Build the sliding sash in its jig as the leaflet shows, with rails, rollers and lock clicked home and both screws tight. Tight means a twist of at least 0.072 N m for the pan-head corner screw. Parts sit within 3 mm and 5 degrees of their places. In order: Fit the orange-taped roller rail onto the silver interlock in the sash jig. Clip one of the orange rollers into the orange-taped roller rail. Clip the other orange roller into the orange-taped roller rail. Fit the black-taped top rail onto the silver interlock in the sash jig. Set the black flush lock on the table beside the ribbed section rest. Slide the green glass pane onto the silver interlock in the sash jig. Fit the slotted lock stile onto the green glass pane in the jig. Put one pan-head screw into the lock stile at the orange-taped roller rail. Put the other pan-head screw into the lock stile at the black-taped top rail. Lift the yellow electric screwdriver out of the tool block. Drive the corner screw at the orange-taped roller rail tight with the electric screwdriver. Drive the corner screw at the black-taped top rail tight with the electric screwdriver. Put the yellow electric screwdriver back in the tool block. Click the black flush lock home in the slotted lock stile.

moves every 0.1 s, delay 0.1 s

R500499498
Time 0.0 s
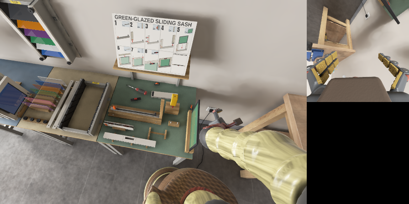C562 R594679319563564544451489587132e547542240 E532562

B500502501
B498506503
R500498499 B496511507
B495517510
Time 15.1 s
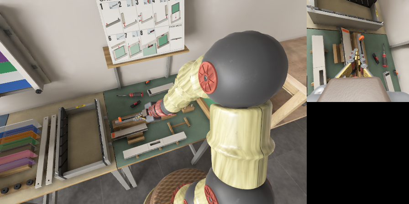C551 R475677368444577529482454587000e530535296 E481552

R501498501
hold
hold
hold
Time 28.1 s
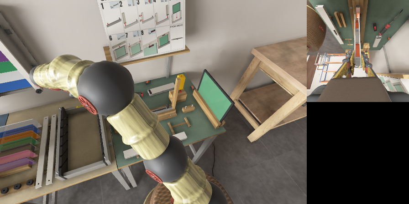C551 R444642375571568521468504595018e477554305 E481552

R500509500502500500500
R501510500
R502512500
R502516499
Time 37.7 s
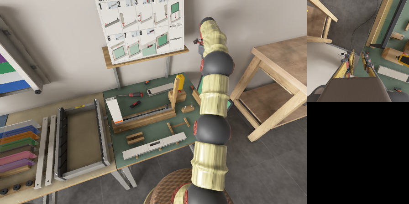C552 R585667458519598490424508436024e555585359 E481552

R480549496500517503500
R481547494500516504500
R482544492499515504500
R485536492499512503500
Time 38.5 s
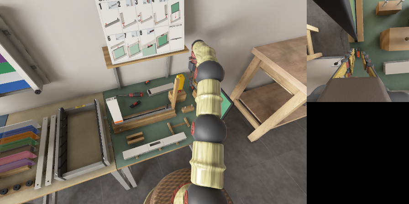C552 R573699455506598483405501468024e554600366 E481552

hold
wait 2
R499497497
hold
hold
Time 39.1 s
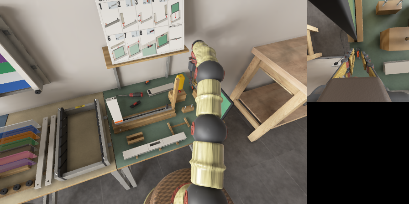C552 R573699455506598483405500468024e554600366 E481552

R499498498
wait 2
R499501499
R500507498501500501500
R500511498502500501500
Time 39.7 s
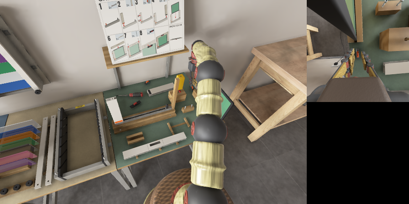C552 R573699455506598483405500468024e554599366 E481552

R501510497
R500505497
hold
hold
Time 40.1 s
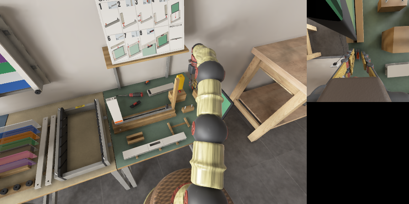C552 R573704454505599485405500468024e554600366 E481552

R500498498500500500476
hold
hold
hold
hold
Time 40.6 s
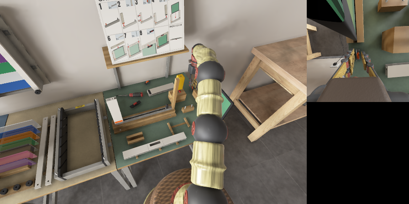C552 R573704454505599485405500468024e555600366 E481552

hold
hold
hold
hold
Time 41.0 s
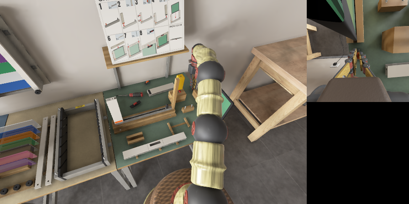C552 R573704454505599485405500468007e555600366 E481552

hold
hold
hold
R500487499
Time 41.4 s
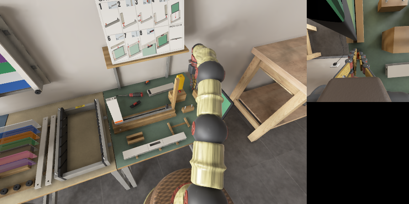C552 R573704454505599485405500468006e555600366 E481552

R501475499500499501500
R506463500500499502500
R512457499499500503500
R519454497499500505500
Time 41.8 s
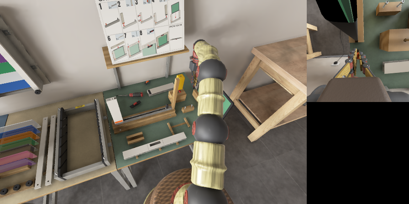C552 R575695455504599485406499467006e556597365 E481552

R524456493500499506500
R528459487500499507500
R528461481501500508500
R525464473501500509500
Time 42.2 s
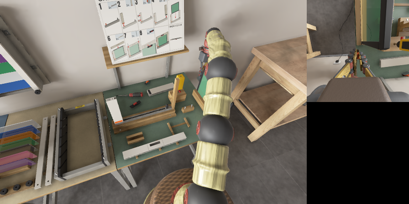C552 R585677452496599484407491466006e563592361 E481552

R520466466500499509500
R515467461498499507500
R513468459498499505500
R512468459498500501500
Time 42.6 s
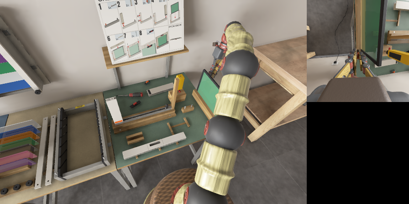C552 R594663439484598485409479465006e570578351 E481552

R512468459498500497500
R510468458498500494500
R507468458498500492500
R506469457499500490500
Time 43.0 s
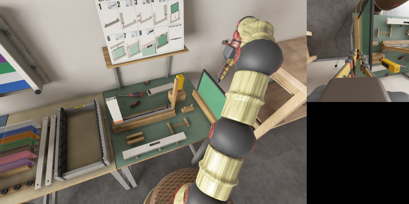C552 R599649422486598483408481465006e569561337 E481552

R504472455499500490500
R499475453500500492500
R495477453500501493500
R492479455500501494500
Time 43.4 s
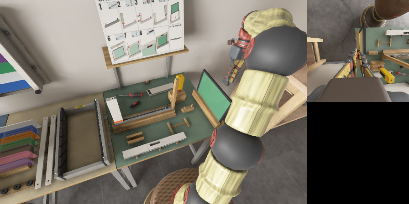C551 R601638403498599484406493466006e562544320 E481552

R491480459500501496500
R493484469500501497500
R495489480500500498500
R497495491
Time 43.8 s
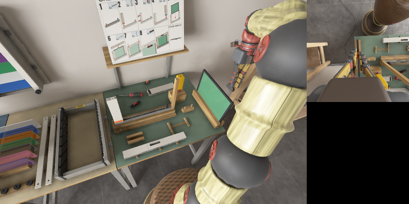C551 R598630387505599485406499467006e555535304 E481552

hold
hold
R499498498
hold
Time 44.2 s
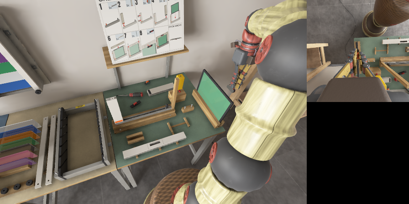C551 R598629385505599484406500467006e554534301 E481552

hold
hold
R499498498
hold
hold
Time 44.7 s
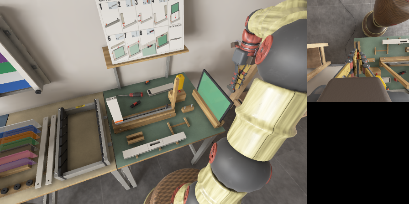C551 R597629384505599484406500467006e554534301 E481552

hold
B500503500
B500511500
B500523500
R496497498 B500535499
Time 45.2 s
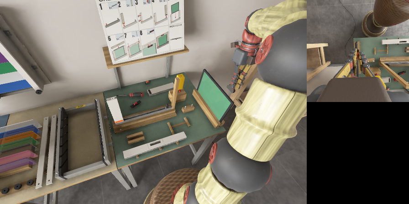C551 R597629384505599484406500467006e553534300 E481552

B500546499
B500554499
B500560499
B500563499
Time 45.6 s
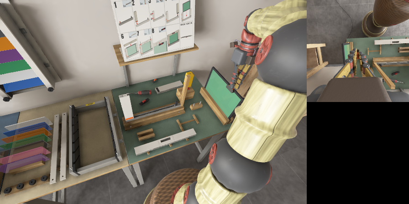C551 R596629384506599484406500467006e553533300 E481552

B500564499
B500563499
B500559499
B499552499
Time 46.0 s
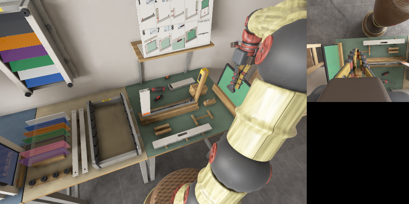C551 R598629384506599484406500467006e554533301 E481552

B499544500
B500534500
B500522500
B500509500
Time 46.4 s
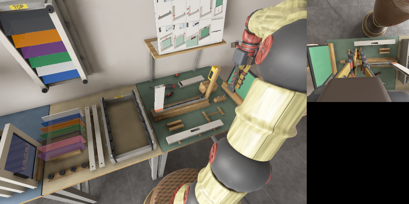C551 R598628385506599485406500467006e556533302 E481552

hold
hold
hold
hold
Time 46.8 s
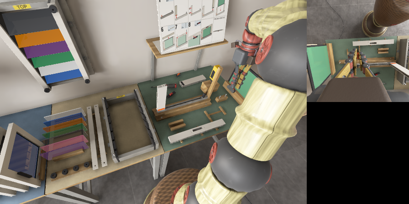C551 R598629384505599484406500467006e554534301 E481552

hold
hold
hold
hold
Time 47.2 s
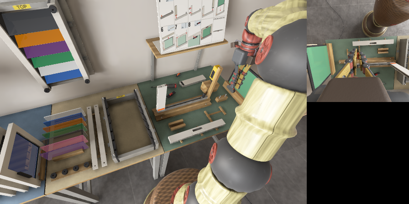C551 R598629384506599485406500467006e554533301 E481552

hold
R496499498498497500500
R492501497496493500500
R489503497493488500500
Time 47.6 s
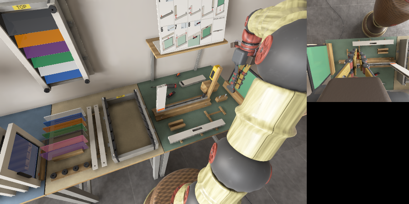C551 R597629384506598483406500465006e554534302 E481552

R487504497491486500500
R487504497491485500500
R487504496491484500500
R486504496491484500500
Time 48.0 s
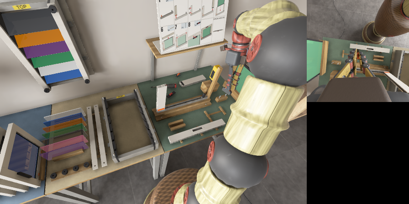C551 R592631384510596473415495448006e553535306 E481552

R486504496490484500500
R486503497490484500500
R487503498490485500500
R487503497490485500500
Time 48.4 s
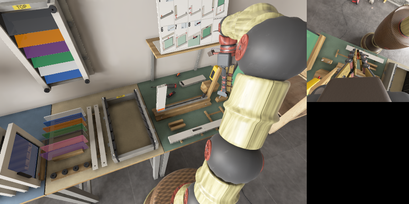C551 R586634383518591463430485430006e550537311 E481552

R487503497490485501500
R486502497491485501500
R487502497490484500500
R487503498490484500500
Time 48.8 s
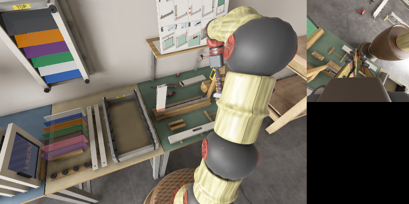C551 R581636382527585455448474419006e547539315 E481552

R486503498490485500500
R486502498490485500500
R487502498489485501500
R487501498489485501500
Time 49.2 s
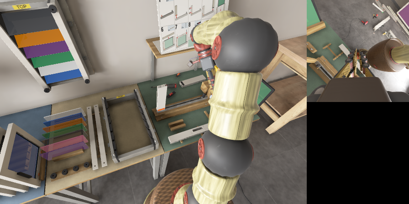C551 R575638382539578450468461414006e542541319 E481552

R486501499489485500500
R486501499489486500500
R486501499489486500500
R486501499489486501500
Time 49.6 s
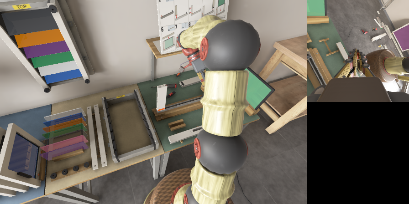C551 R569639382550569448488446417006e537544323 E481552

R486501499489486501500
R486500501489486501500
R485500501488486501500
R485499502487486501500
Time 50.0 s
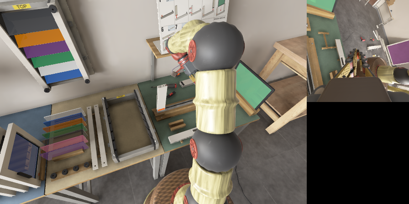C551 R563640382561561449506433426006e532546326 E481552

R486499502487487501500
R486498504487488501500
R486498505487488502500
R486498505486488502500
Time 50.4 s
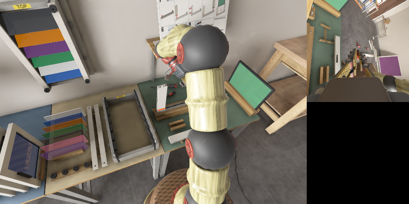C551 R557640384570552451520420444006e526549329 E481552

R486498505486488502500
R487497505486488502500
R487497505486489502500
R486497505486489502500
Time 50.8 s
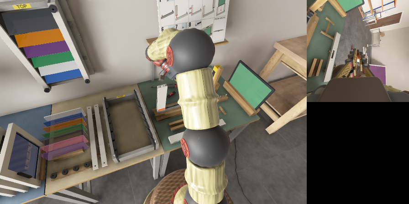C551 R551639386577544454531411467006e520552331 E481552

R486496504485489502500
R487497502485489502500
R487497500486489502500
R487496499486489503500
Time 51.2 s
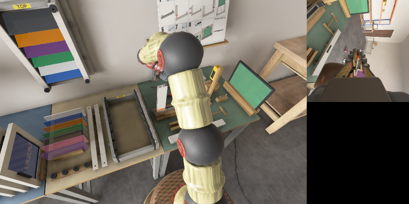C551 R544639389583537459538408493006e515555333 E481552

R487496498485489503500
R486497496485490502500
R486498495485490502500
R485499493485490502500
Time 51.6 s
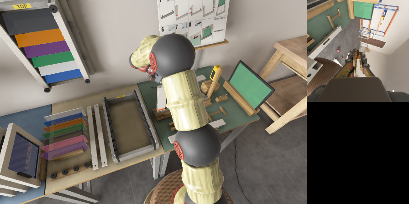C551 R538638388588532466540411520006e510555332 E481552

R485500491485490502500
R484502490485490502500
R483503490485491502500
R482506490484491502500
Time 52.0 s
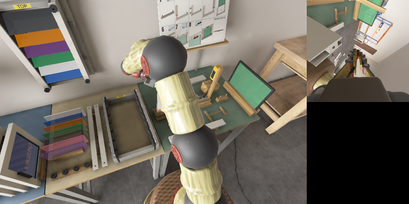C551 R531638385592527473537419546006e505555329 E481552

R481508491484491501500
R480511493484490501500
R479515494484490501500
R478519496485490500500
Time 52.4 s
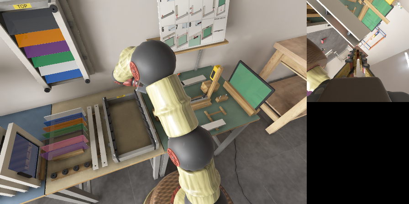C551 R522642381595523481530434569006e498557327 E481552

R476522498485490499500
R475525499485490500500
R475527500485490500500
R475528501485489500500
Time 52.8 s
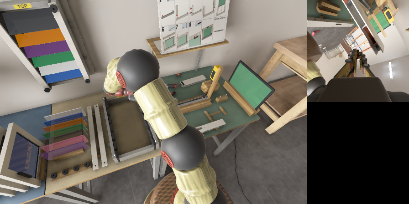C551 R511652380598519491517452586006e489564328 E481552

R475530501486489499500
R476532502486488499500
R478532503486488499500
R480532505486488499500
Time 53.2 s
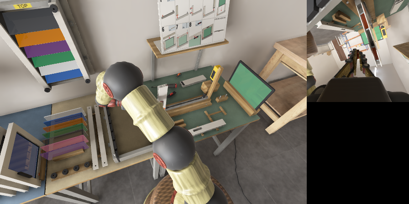C551 R499666381599516504501472596006e478574329 E481552

R481532507487487499500
R485533511487486499500
R489531513488487499500
R495526513490489499500
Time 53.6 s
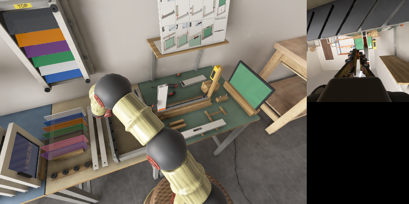C551 R491681385597516519482493598006e469584329 E481552

R500519512492491500500
R508510510496495500500
R513503507498498500500
R510500503
